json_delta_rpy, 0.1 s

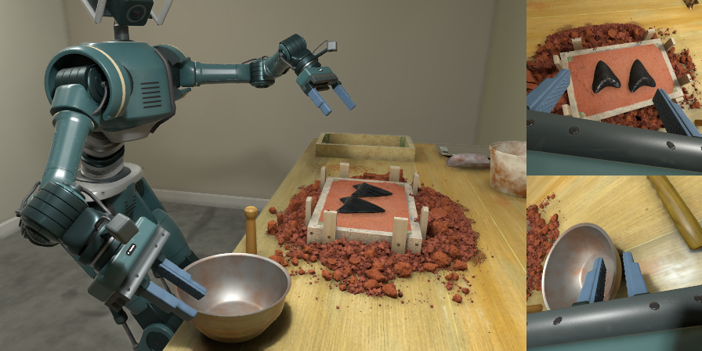R 436 -622 907, 76 16 -63, -9 -93 -35, 24. L 605 22 1080, 63 -35 -69, -48 -88 0, 110. Camera 630 -1088 1240, -19 94 -30, 98 20 0

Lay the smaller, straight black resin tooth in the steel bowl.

{"right": {"position": {"x": 8.1, "y": 2.1, "z": -8.1}}}
